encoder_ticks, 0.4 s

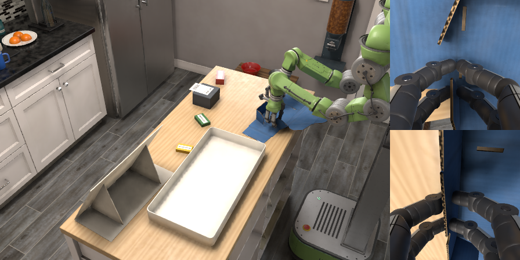R joints -10 -3 24 92 154 121 -20, 509 -52 930, 21 30 -93, -97 14 -18, 0, tips 19 -9 146, 18 3 143, -18 -2 142, -18 -15 143. L joints -10 -28 70 61 137 130 -136, 439 120 923, -1 -6 -100, -17 -98 7, 0, tips 19 8 147, 18 -6 148, -18 -9 147, -18 10 147. Torso joints 799. Base. Camera 20 1624 2133, 39 -66 -64, -87 -50 -1
1929,2019,2325,3093,3798,3421,1815,0,19,-9,146,18,3,143,-18,-2,142,-18,-15,143,1939,1730,2849,2744,3604,3528,499,0,19,8,147,18,-6,148,-18,-9,147,-18,10,147,799,0,0,2048

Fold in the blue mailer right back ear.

1929,2021,2314,3083,3807,3409,1824,0,19,15,134,18,-18,130,-18,-22,129,-18,3,135,1933,1774,2818,2718,3618,3506,518,0,19,3,145,18,1,144,-18,-2,144,-18,4,144,798,0,0,2048
